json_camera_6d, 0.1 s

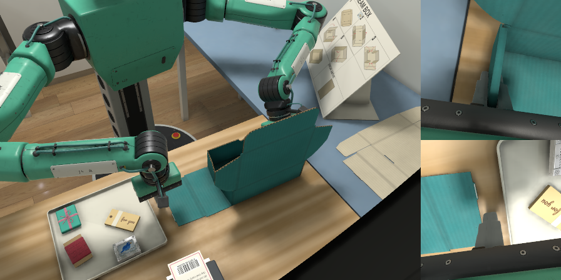R -130 166 869, -1 67 74, -88 34 -32, 0. L 233 49 983, 25 93 28, -89 34 -31, 9. Base. Camera 1585, 1 -67 -74
{"right": {"position": [-0.130, 0.166, 0.869], "rotation": [0.471, 0.654, -0.592, -0.882, 0.345, -0.321], "gripper": 0.000}, "left": {"position": [0.233, 0.049, 0.983], "rotation": [0.381, 0.166, -0.910, -0.889, 0.336, -0.311], "gripper": 0.009}, "base": [0.000, 0.000, 0.000]}

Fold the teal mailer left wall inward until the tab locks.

{"right": {"position": [-0.131, 0.178, 0.879], "rotation": [0.452, 0.660, -0.600, -0.892, 0.330, -0.310], "gripper": 0.000}, "left": {"position": [0.234, 0.065, 0.994], "rotation": [0.377, 0.132, -0.917, -0.884, 0.346, -0.314], "gripper": 0.000}, "base": [0.000, 0.000, 0.000]}
